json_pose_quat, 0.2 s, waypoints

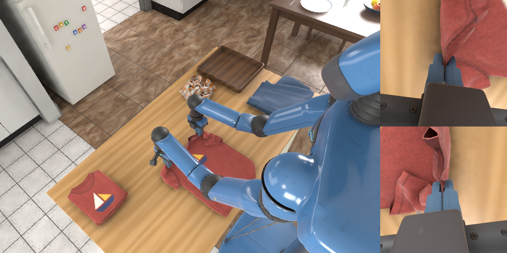R 596 -95 39, -10 0 -99, 99 1 -10, 5. L 594 143 40, -10 0 -100, -100 -1 10, 6. Base. Camera 74 557 1213, 40 -45 -80, -77 -64 -2
{"right": {"position": [0.596, -0.095, 0.039], "rotation": [0.036, -0.701, -0.711, 0.037], "gripper": 0.005}, "left": {"position": [0.594, 0.143, 0.040], "rotation": [0.034, 0.709, -0.703, -0.034], "gripper": 0.006}, "base": [0.000, 0.000, 0.000]}

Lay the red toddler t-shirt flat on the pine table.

{"right": {"position": [0.608, -0.094, 0.033], "rotation": [0.057, -0.703, -0.706, 0.060], "gripper": 0.000}, "left": {"position": [0.606, 0.144, 0.034], "rotation": [0.053, 0.708, -0.702, -0.055], "gripper": 0.007}}
